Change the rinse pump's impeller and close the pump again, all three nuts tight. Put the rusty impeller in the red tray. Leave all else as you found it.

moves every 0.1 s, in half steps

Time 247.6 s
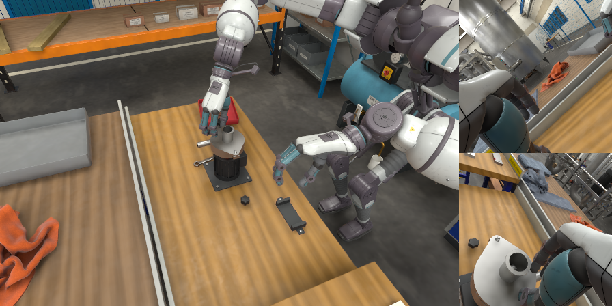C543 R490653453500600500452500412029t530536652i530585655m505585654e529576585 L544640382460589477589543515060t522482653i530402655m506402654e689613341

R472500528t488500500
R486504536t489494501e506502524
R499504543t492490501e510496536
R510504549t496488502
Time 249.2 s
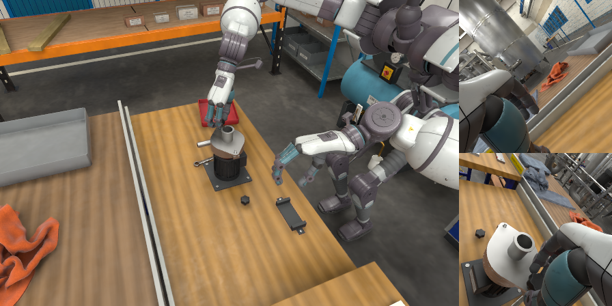C543 R495653463499600500452499412031t521532653i530583655m505584654e532576596 L543640382460589477589543515060t522482653i530402655m506402654e689613341

Rt500504500i500495500m500495500
Rt500504500i500495500m500495500
Rt500504500i500499500m500495500
Rt500505499i500496499m501499499
Rt502517495i500489496m501495497
R500502500500506500500t503528490i499481494m501491496
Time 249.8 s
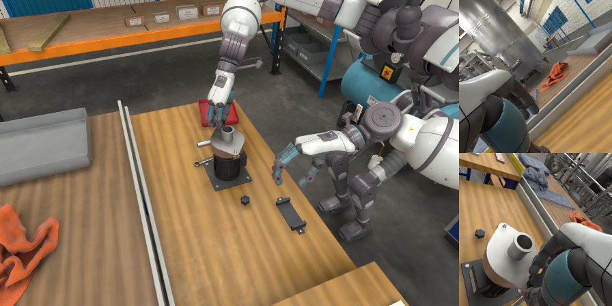C543 R495653463499600500451499413021t522537653i530579655m506579654e532576595 L543640382460589477589543515060t522482653i530402655m506402654e689613341

R500502500500528500500t503530489i499480493m500489496e497510497
R500500497500554500500t503531489i499479493m500489496e492522490
R499500499501570501500t503524492i499483494m500490497
R497500497500580503500t505526491i499483494
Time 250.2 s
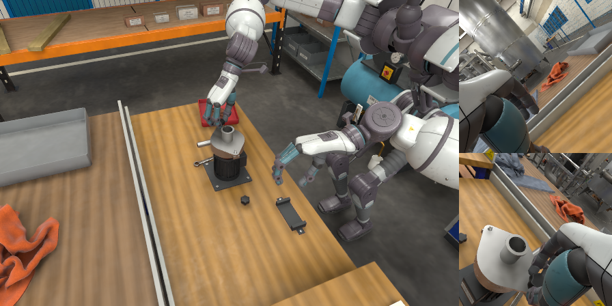C543 R495653463500600500426500433019t519538653i530577654m505579654e531578593 L543640382460589477589543515060t522482653i530402655m506402654e689613341

R496500499500588503500t507530489i499480493m501488496e485488433
R496500499501592501500m501488495
R496500499501594501500e484488407
R496500502501596501500t509531488i498482493e488488403 Le499508501
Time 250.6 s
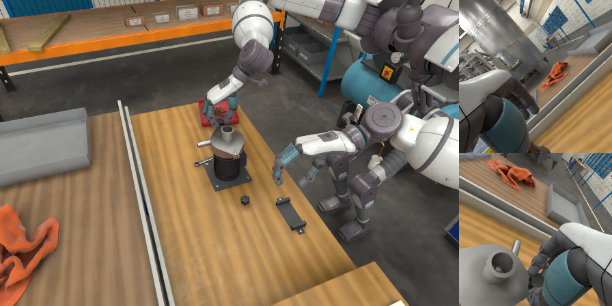C543 R494653462500600500400500491019t516538653i531575654m505579655e528577578 L543640382460589477589543515060t522482653i530402655m506402654e689612341

R497500503501596501500
R499500504503594503500t513532488i498484494e492506401
R497500506504594501500e499492400
R499502507503596500500t516531489e510458396
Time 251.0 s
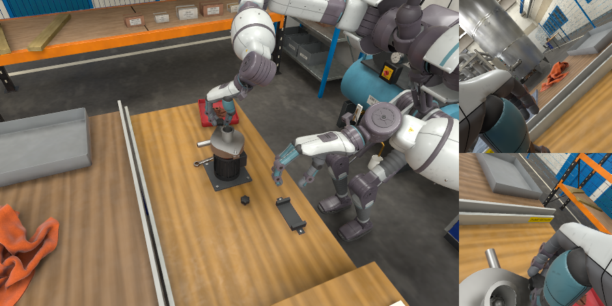C543 R493654462500600499416500555018t513539652i531574654m505580655e526576559 L543640382461589477589543515060t522482653i530402655m506402654e689613342

R500500508503586500500t518531489e518442406
R502500507503552500500
Rt520532488
hold
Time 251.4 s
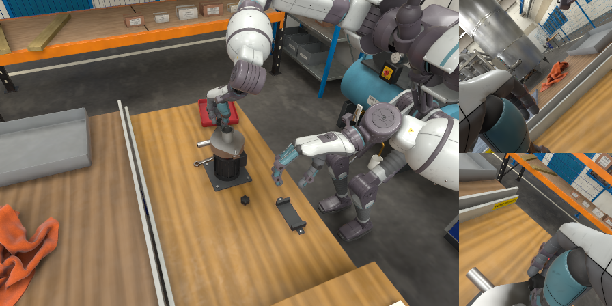C543 R493654462500600500444500583018t513538652i531574654m505579654e529569546 L543640382460589477589543515060t522482653i530402655m506402654e689613342

Rt520532488m501487495
Rt513522494i498490496m501492497
R503500505501498499500t503505499i499497499m500498499
R503500505500494500500t499500500i500499500m500501500
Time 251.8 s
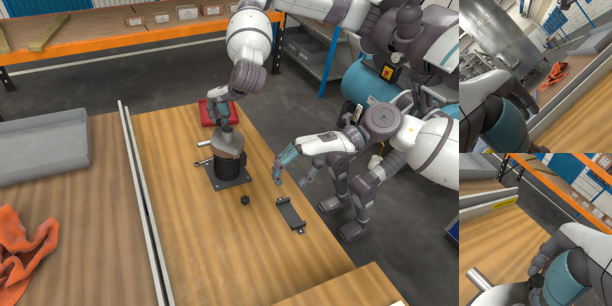C543 R493654462500600501443499582019t514538652i531575654m505579655e529569546 L543640382460589477589543515060t522482653i530402655m506402654e689613342

Rt499499500i500501500
R504500504500488497500m500501500
R503502503500454497500t500501499m500502500e502482537
R501502501500422497500t499498499i500503500m500504500
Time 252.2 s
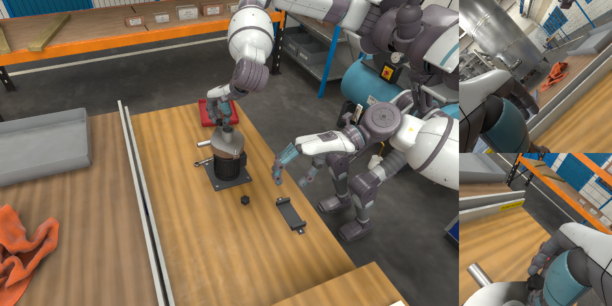C543 R493654463500600501432499573024t514535653i532577654m505581655e529568550 L543640382460589477589543515060t522482653i530402655m506402654e689613342

R504500501500406497500t503494500i499508500m500507500e503480583
R504500501500404497500t506494500i499510500m500505500
R504500501499404499500t506497501i499506500m500502500e507492603
R504502501497402497500i499502500
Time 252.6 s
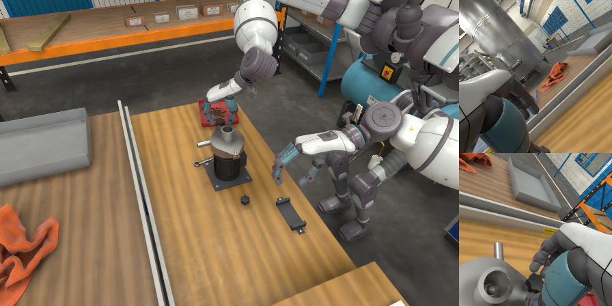C543 R494654463500600502401499515037t519529653i531586654m505587655e530565567 L543640382460589477589543514060t522482653i530402655m506402654e689613342

R504500501497402497500t502502500e511510604
R504498501497404497500
R504498501497408497500t501501500e513518584
R504500501497412497500e515504567
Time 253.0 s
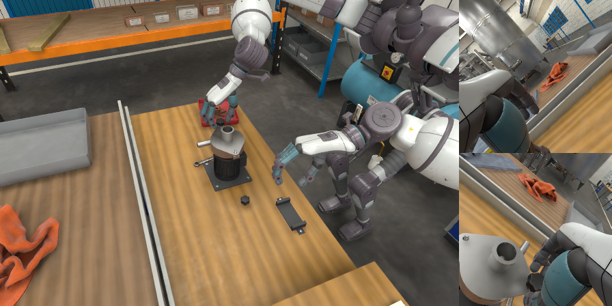C543 R494654463500600502413501450035t521530653i530586654m505586655e532567586 L543640382460589477589543515060t522482653i530402655m506402654e689614342

R501498501497422497500
R501496501497432497500e507508534
R500498500497438497500m500499500
R500498500497458500500t500504500i500497500m500495500
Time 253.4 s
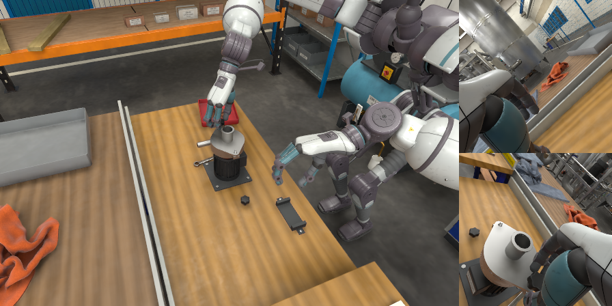C543 R495653464500600501449501414035t521530653i530586654m505586655e533569592 L543640382460589477589543515060t522482653i530402655m506402654e689614342

R499498499497484500500i500496500
Rt500504500i500496500m500495500
R501498499t500504500i500496500m500495500
Rt500504500i500496500m500495500
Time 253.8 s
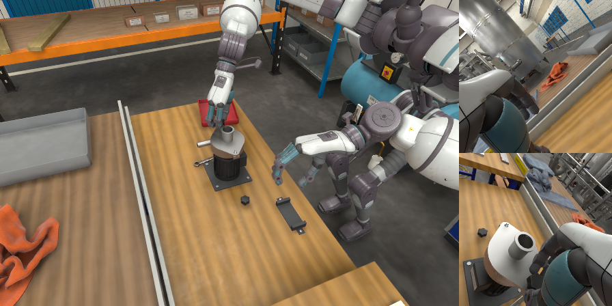C543 R495653463499600500455500411025t521535653i530581654m505580655e533570593 L543640382460589477589543515060t522482653i530402655m506402654e689614342

Rt500504500i500496500m500498500
Rt500502499i500499499m501498499
R500502500500502500500t502515495i500491497m501495497
R500502500500520500500t502522493i499486496m501492497e497512500
R501500499500542500500m500492497e493530502
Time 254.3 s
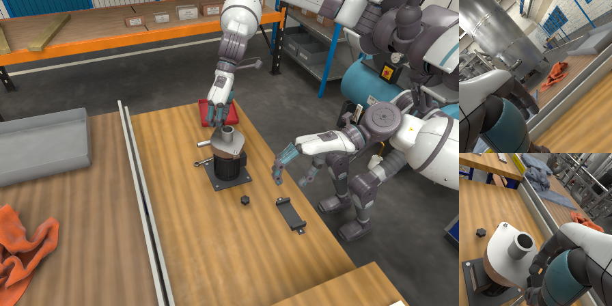C543 R495653463500600500450500413020t521538652i530579654m506578654e533571594 L543640382460589477589543515060t522482653i530402655m506402654e689614342

R500500497499560501500e489550501
R499500499499572501500t506522493m500490496e485546481
R497500500500580503500t509526492i499486495m501489496
R496500499500582503500t512529490i499485494m501487495e487488440
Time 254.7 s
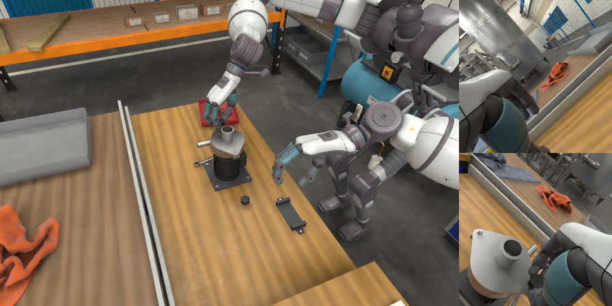C543 R495653463500600500420500441019t515538652i530576654m505579655e530579590 L543640382460589477589543515060t522482653i530402655m506402654e689613342

R496500502501576501500t514530489i499485494
R497498503501548501500t516530490i499487495m500486495
R496498504501520501500t518530490m500485494
R497498506501506501500
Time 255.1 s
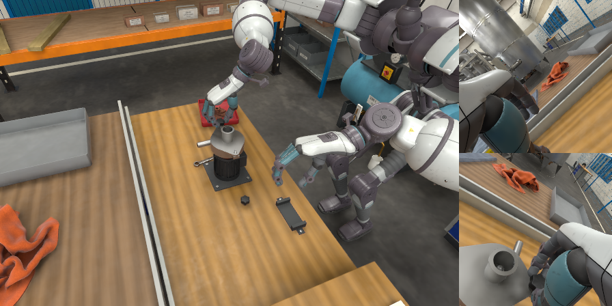C543 R495653462500600499402500478017t511539651i531574653m506580655e529577582 L543640382460589477589543515060t522482653i530402655m506402654e689614341

Rt520530489
R497500506503498500500t515521494i498491497m501489496
R497500506501474499500t504506499i499497499m500497499
R497498506501456499500t500499500i500500499m500501500e508506542
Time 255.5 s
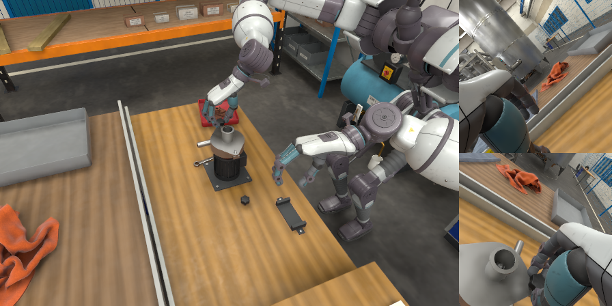C543 R495653462499600501404500471018t512539652i532575653m505580655e529577584 L543640382460589478589543515060t522482653i530402655m506402654e689614341

R497500506500466500500i500501500
Rt498500500m500501500
R497500503t498500500i500499500m500502500
Rt499497500i500502500m500504500
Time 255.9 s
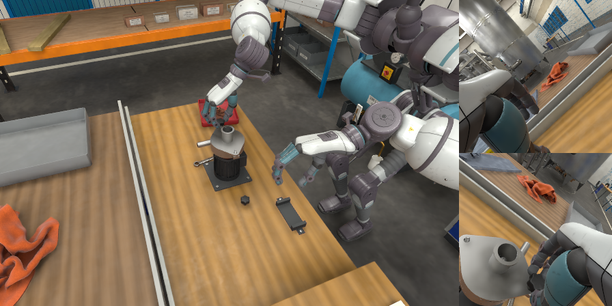C543 R495653463499600501410499457022t511536652i532577654m505581655e530578587 L543640382460589477589543515060t522482653i530402655m506402654e689614342

Rt503492500i499508500m500506500
Rt507489501i499514501m500508500
Rt508492501i497514501m501505500
Rt506497501i498506501
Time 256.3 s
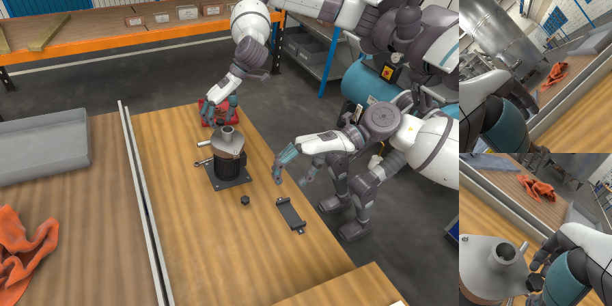C543 R494653463499600500410499457042t517527653i531590654m505589655e530578588 L543640383460589477589543515060t522482653i530402655m506402654e689614342

Ri499500500
Rt502500500
R501500499
Rt501500500i500499500
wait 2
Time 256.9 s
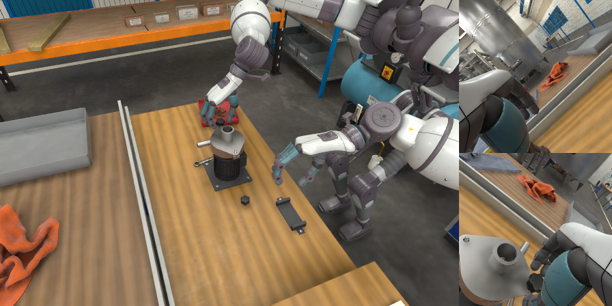C543 R494653463499600500410499457043t521526653i530589654m506590655e530578587 L543640382460589477589543515060t522482653i530402655m506402654e689614342

R499476501 L486518512503502494500t500497500i500502500m500502500
R499456507e508474512 L473540527505504488500t500494500i500505500m500505500
R496452531497498506500e516472539 L457560542508508483500
R495468560496496513500 L450570549509508478500t500496500i500504500m500505500
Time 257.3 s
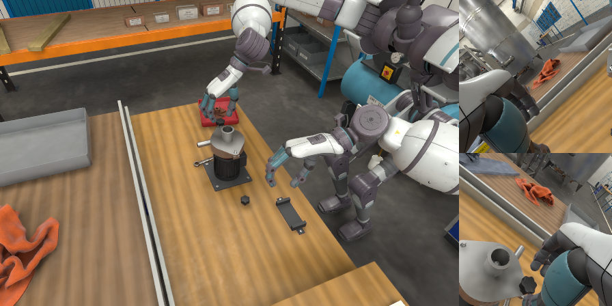C543 R494646465497600500410498457043t521526653i530589655m506590655e531574591 L539647387466592481592536513051t522478653i530406655m506406654e681617342

R492478590497496519500 L446578557511510475500t500492499i500505500m500502500e407534513
R492486608496494523500 L444578560511510475500t499500500i500501500e407532516
R492490614494494524500 L444578557511510475500t500496500i500503500m500502500e406532521
R493492612496494523500 L445580555511510475500t500502500i500499500m499500500e406534526
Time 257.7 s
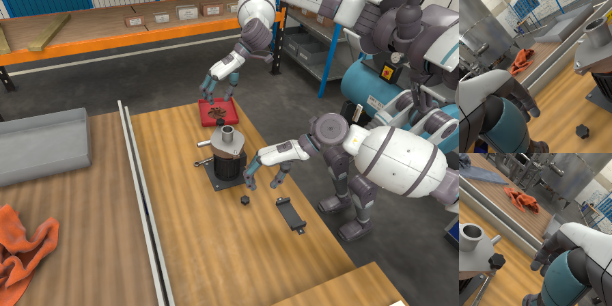C543 R492643486481598496413482454043t521526653i530589655m506590655e540577614 L528665399483598491598518509045t521474653i530409655m506408654e661625345

R490492610496494523500 L446576551510510477500
R489490611496494523500 L452572548509508478500m500499500
R490494610496494523500e584538613 L466564534506506484500
R491492602496496523500e585532600 L481554521505504491500t500501500
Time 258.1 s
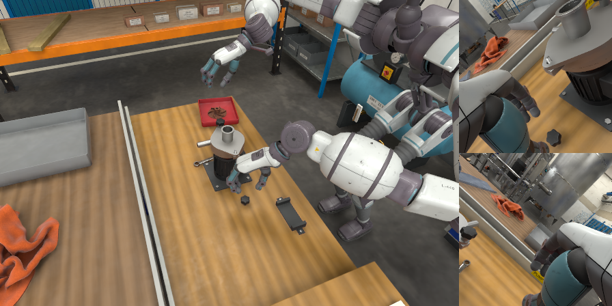C543 R489641507467594493419468451043t521526653i530589655m506590655e556585639 L519678409498600498600503504046t521475653i530409655m506408654e644631351

R494492581497496519500 L493548507
R497496557498498511500 L499542501
R497500530 L500526497
hold
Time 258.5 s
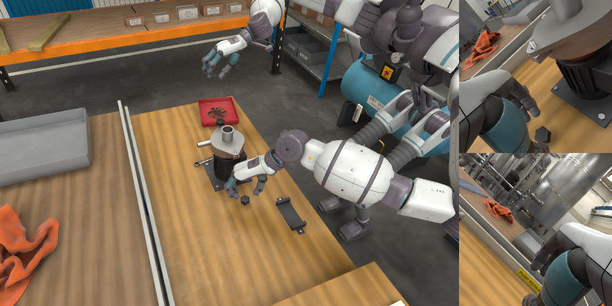C543 R488639523456589489425457450043t521526653i530589655m506590655e567590651 L518688410500600500600500502047t521475653i530409655m506408654e644635353

R499500499500500500500 L499500499
hold
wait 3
R499500501
hold
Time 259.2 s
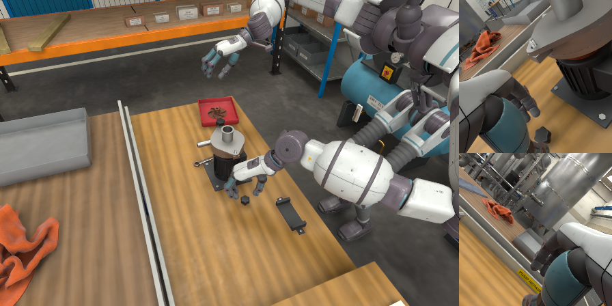C543 R488639522456589489425457450043t521526653i530589655m506590655e567590651 L517688410500600500600500502047t521475653i530409655m506408654e644635353

hold
hold
L501518499t500498500i500502500m500503500
L500534497500502500500t500495500i500504500m500501500
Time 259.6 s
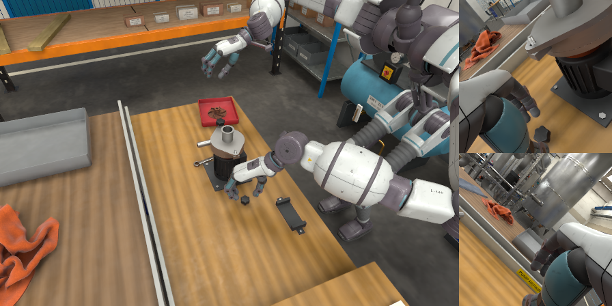C543 R488639523456589489425457450043t521526653i530589655m506590655e567590651 L517689410500600500600500502046t521475653i530409655m506409654e644636353

L500542497t500499500i500501500e503510503
L500536500t500498500i500502500m500503500
L501522501t500496500i500505500m500505500
L500510500t500496500
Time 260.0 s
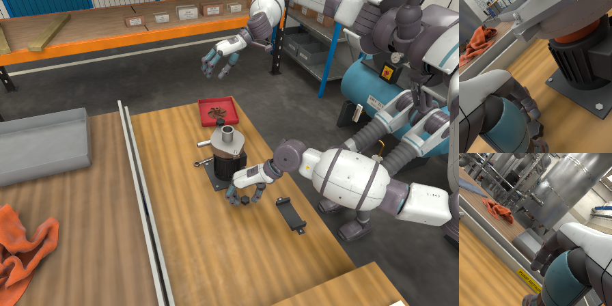C543 R487639523456589489425457450043t521526653i530589655m506590655e567590651 L518697410500600500600500501039t522472653i530413655m506412654e644638354

Lt500496500i500505500m500504500
L500500500t500496500i500505500m500504500
Li500505500m500504500
Lt500496500i500505500m500504500
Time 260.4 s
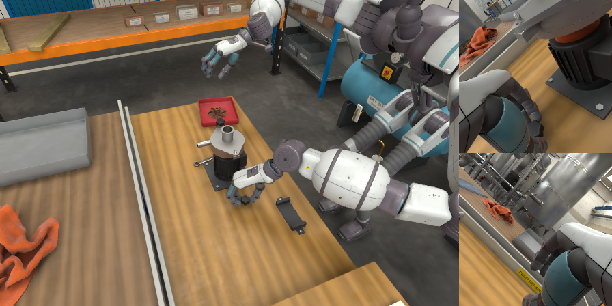C543 R488639523456589489425457450043t521526653i530589655m506590655e567590651 L517697410500600500600500501027t522467653i530420655m506418654e644638354

Lt500496500i500506500m500504500
Lt500501500i500501500m500504500
Lm500505500
Lm500505500
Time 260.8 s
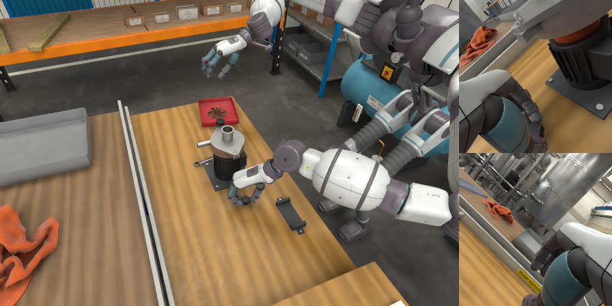C543 R488639523456589489425457450043t521526653i530589655m506590655e567590651 L517697410500600500600500501025t522467653i530422655m506423654e644638354

Lt500496499i500503499m499500500
Lt500488498i500508498m500501499
L500496500t501481496i500512497m500503498
L500476500t501484496i500510497
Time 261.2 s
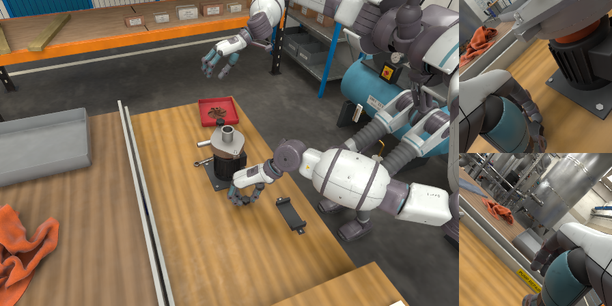C543 R488639523456589489425457450043t521526653i530589655m506590655e567590651 L517696410500600500600500501021t521464653i530423655m506423654e644638354

L500452500500496500500i500511497m500505498
L497432503500478500500t501485496m500506498
L496426507500458500500t501486496e468480506
L495422512499442499500t501485496i499511496
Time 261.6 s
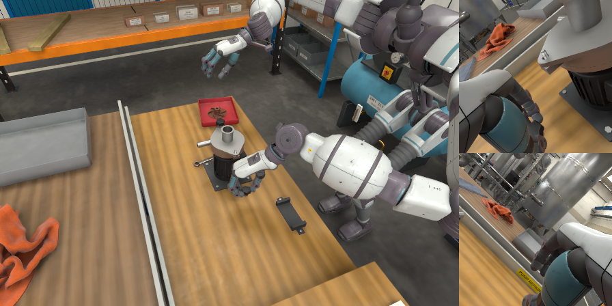C543 R488639523456589489425457450043t521526653i530589655m506590655e567590651 L517682410499600500598501522021t521464653i531424655m505423654e642635354

L494422513499434499500t502482495i499513496m501506498
L492422515499430499500t502480494i499514495
L491420513499430499500t502479494m501506497e416484537
L492420515499430499500e412478541
